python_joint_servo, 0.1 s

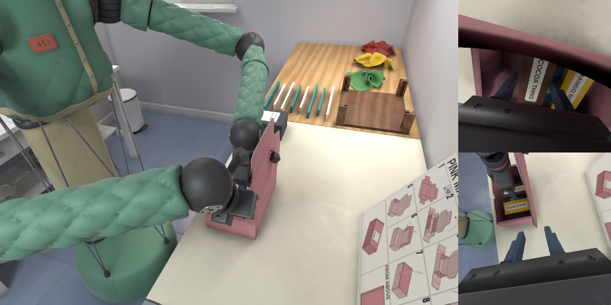R joints 69 36 -74 88 99 -71 -61, 847 -60 203, -9 54 -84, 96 26 6, 40. L joints 61 40 -83 102 65 -83 78, 727 142 36, 0 1 -100, 27 -96 -1, 64. Torso joints 782. Base. Camera 1113 -410 699, -50 62 -61, 80 59 -6
right.servo_j([1.205, 0.623, -1.296, 1.537, 1.722, -1.247, -1.057])
right.gripper.move(0.040)
left.servo_j([1.071, 0.698, -1.451, 1.783, 1.143, -1.454, 1.362])
left.gripper.move(0.064)
torso.move(0.782)
base.move(0.000, 0.000, 0.000)

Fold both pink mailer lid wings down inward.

left.servo_j([1.082, 0.702, -1.441, 1.798, 1.154, -1.472, 1.367])
